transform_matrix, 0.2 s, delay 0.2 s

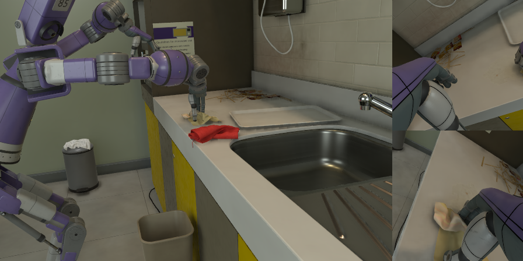R 602 -306 895, -2 2 -100, 50 87 1, 45, tips 15 16 124, 21 76 125, 4 77 125, -12 78 122. L 497 -81 1112, 0 0 -100, -100 0 0, 96, tips 15 12 123, 21 -106 124, 4 -106 125, -13 -107 122. Camera 47 -1447 1192, 42 87 -27, 89 -45 -6
right matrix: -0.867 0.499 -0.022 0.602 0.498 0.867 0.020 -0.306 0.029 0.006 -1.000 0.895; gripper: 0.045; thumb: 0.015 0.016 0.124; index: 0.021 0.076 0.125; middle: 0.004 0.077 0.125; ring: -0.012 0.078 0.122
left matrix: 0.001 -1.000 0.001 0.497 -1.000 -0.001 0.000 -0.081 0.000 -0.001 -1.000 1.112; gripper: 0.096; thumb: 0.015 0.012 0.123; index: 0.021 -0.106 0.124; middle: 0.004 -0.106 0.125; ring: -0.013 -0.107 0.122

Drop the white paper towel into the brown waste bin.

right matrix: -0.867 0.499 -0.022 0.641 0.498 0.867 0.020 -0.254 0.029 0.006 -1.000 0.893; thumb: 0.015 0.017 0.125; index: 0.022 0.078 0.126; middle: 0.003 0.077 0.126
left matrix: 0.001 -1.000 0.000 0.497 -1.000 -0.001 0.000 -0.081 0.000 0.000 -1.000 1.112
